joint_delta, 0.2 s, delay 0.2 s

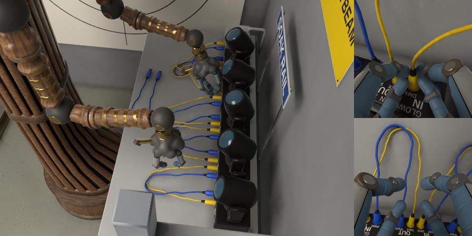R joints 52 0 -43 110 2 -106 -63, 546 -307 158, 8 1 -100, 57 82 6, 43, tips 0 -31 179, 32 0 179, 1 31 179, -31 0 179. L joints 59 17 -77 86 29 -59 -28, 709 137 77, 43 -33 -84, -62 57 -54, 16, tips 0 20 177, 19 -2 178, 7 -15 174, -15 10 174. Torso joints 656. Base. Camera 631 -954 1391, -5 57 -82, 99 12 2

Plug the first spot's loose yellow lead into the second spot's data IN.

R500499500502500499500501t500501499i500501500m500500500r500500500 L545480472562458434515523t500511501i510501501m494488504r488492504 B499500500
